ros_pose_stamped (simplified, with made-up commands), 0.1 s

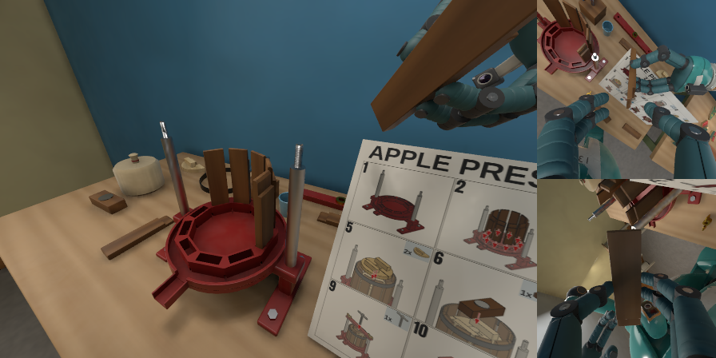R 380 -135 348, -11 94 -32, -58 -32 -74, 31, tips 0 -24 145, 12 25 146, -12 25 147. L 315 -99 426, 30 -24 -92, 12 -95 28, 48, tips 0 33 145, 12 -32 147, -12 -32 146. Base. Head 0 28. Camera 199 0 345, 88 0 -47, 0 -100 0
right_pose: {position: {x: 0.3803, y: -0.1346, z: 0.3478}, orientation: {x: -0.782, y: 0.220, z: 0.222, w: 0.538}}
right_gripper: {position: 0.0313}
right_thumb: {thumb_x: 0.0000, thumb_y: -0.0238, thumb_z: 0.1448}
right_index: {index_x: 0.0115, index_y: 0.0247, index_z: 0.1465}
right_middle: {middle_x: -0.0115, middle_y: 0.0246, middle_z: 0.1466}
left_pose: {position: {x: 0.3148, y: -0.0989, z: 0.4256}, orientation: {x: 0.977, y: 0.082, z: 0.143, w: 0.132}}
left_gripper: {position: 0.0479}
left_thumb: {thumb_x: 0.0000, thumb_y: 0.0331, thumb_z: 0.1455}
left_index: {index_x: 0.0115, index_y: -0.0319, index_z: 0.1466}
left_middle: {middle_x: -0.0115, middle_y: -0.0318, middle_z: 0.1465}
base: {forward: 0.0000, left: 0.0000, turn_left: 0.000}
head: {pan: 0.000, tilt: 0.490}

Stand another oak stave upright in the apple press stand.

right_pose: {position: {x: 0.3698, y: -0.1272, z: 0.3449}, orientation: {x: -0.776, y: 0.202, z: 0.216, w: 0.556}}
right_gripper: {position: 0.0167}
right_thumb: {thumb_x: 0.0000, thumb_y: 0.0069, thumb_z: 0.1300}
right_index: {index_x: 0.0115, index_y: -0.0012, index_z: 0.1366}
right_middle: {middle_x: -0.0115, middle_y: -0.0018, middle_z: 0.1366}
left_pose: {position: {x: 0.3149, y: -0.0987, z: 0.4253}, orientation: {x: 0.977, y: 0.082, z: 0.143, w: 0.133}}
left_gripper: {position: 0.0483}
left_thumb: {thumb_x: 0.0000, thumb_y: 0.0328, thumb_z: 0.1452}
left_index: {index_x: 0.0115, index_y: -0.0322, index_z: 0.1466}
left_middle: {middle_x: -0.0115, middle_y: -0.0323, middle_z: 0.1466}
base: {forward: 0.0001, left: 0.0002, turn_left: 0.000}
